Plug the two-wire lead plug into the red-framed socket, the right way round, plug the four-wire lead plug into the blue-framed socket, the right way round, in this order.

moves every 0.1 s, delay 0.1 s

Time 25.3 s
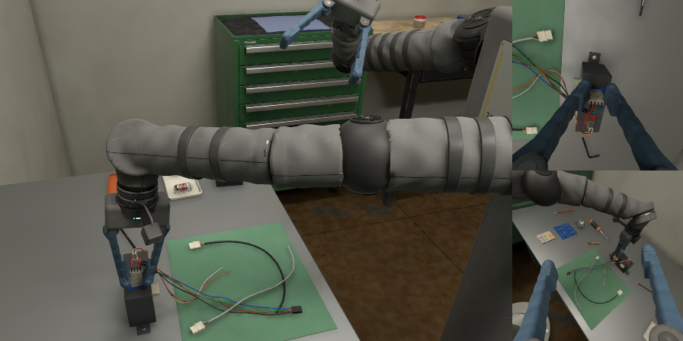C531 R527559439455550426412463529124e563586547 L448644390488599493405487471021e535568372

hold
hold
hold
hold
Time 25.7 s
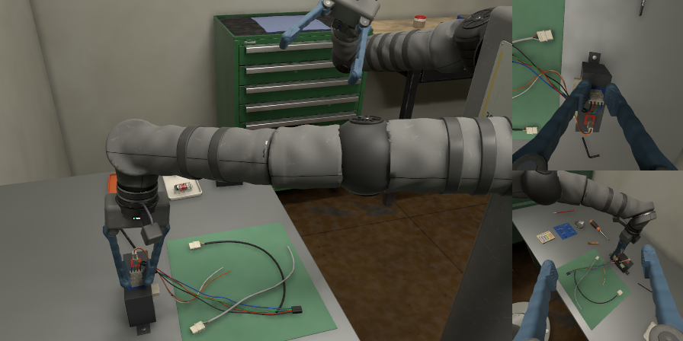C531 R527559439455550426412463529124e563586547 L448644390488599493405487471021e535568372

L500500500
L499498500498500504500
L499497500496500508500
L500496500496500511500
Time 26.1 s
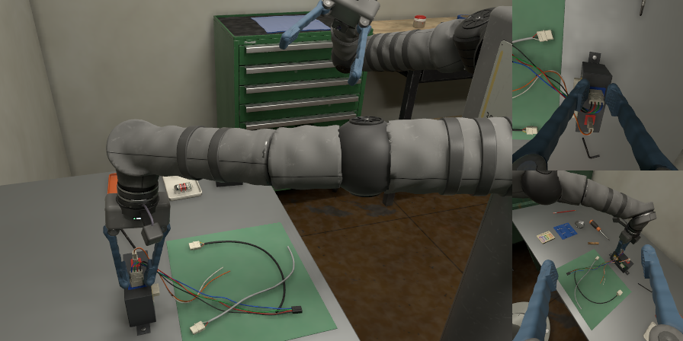C531 R527559439455550426412463529124e563586547 L448644391487599493405486471025e535568370

L501495501496500513500
L501494501494500516500
L502494501494500517500
L502495501496500513500
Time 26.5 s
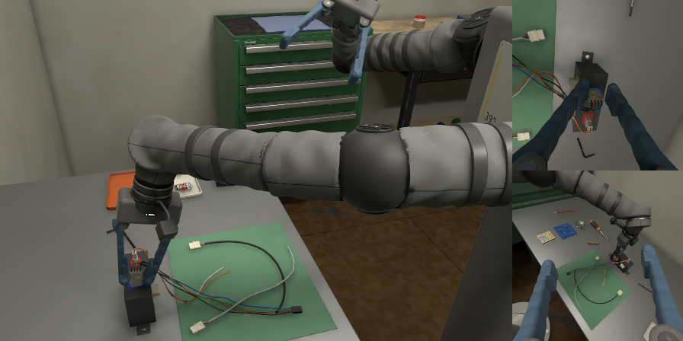C531 R527559439455550426412463529124e563586547 L448643390474595486408471473025e534564355

hold
hold
L500499500500500500492
hold
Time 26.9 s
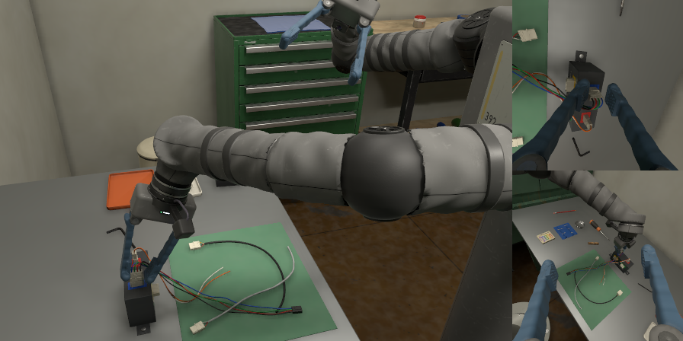C531 R527559439455550426412463529124e563586547 L448642391463591483412460474025e534561350

hold
hold
L500501500
L500502500
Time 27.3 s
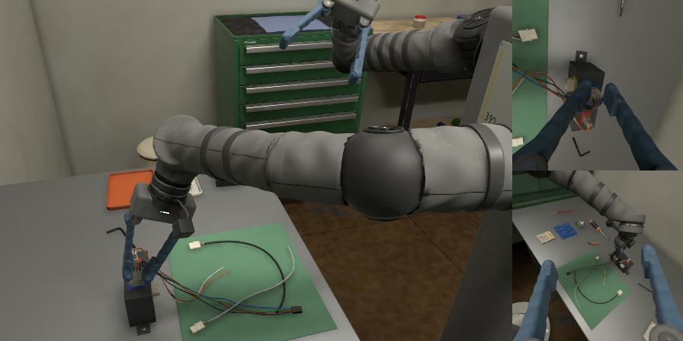C531 R527559439455550426412463529124e563586547 L448642391463591483412460474018e534561350

L500504500500500500482
L500505500
hold
hold
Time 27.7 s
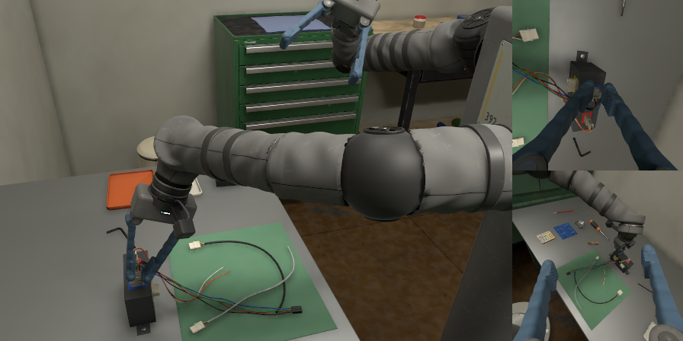C531 R527559439455550426412463529124e563586547 L449642391463592483412460474011e534562350

hold
hold
hold
hold
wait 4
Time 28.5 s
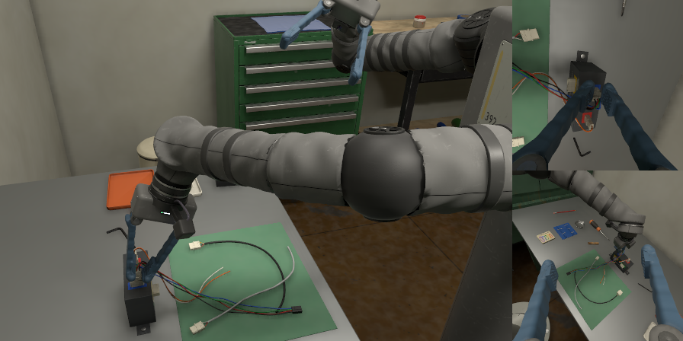C531 R527559439455550426412463529124e563586547 L449642391464592483412460474011e534562350

hold
hold
hold
hold
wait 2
